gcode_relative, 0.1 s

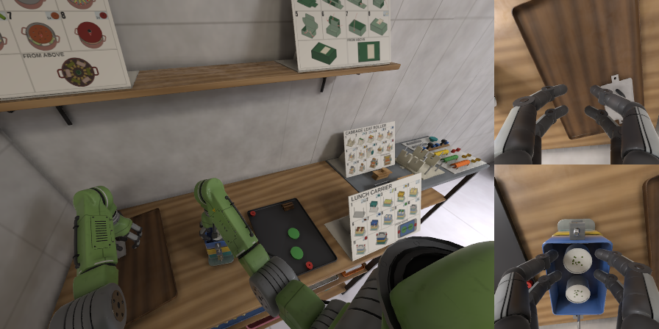R 520 -41 996, 1 0 -100, 15 99 0, 55, tips 18 -35 146, 18 36 146, -18 36 146, -18 -32 145. L 588 289 1000, 0 0 -100, 15 99 0, 33, tips 18 27 146, 18 -22 145, -18 -21 145, -18 21 145. Base. Camera 112 -28 1686, 72 -25 -64, -32 -95 0

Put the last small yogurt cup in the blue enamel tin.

T1 G91 G1 X0.1 Y-0.4 Z8.7 A0.0 B0.0 C0.0 S73.5
T2 G91 G1 X0.0 Y0.0 Z0.0 A0.0 B0.0 C0.0 S38.3
T2 M100 (thumb) 0.0 3.4 1.2
T2 M100 (index) 0.0 -6.0 1.3
T2 M100 (middle) 0.0 -6.5 1.6
T2 M100 (ring) 0.0 6.9 1.6
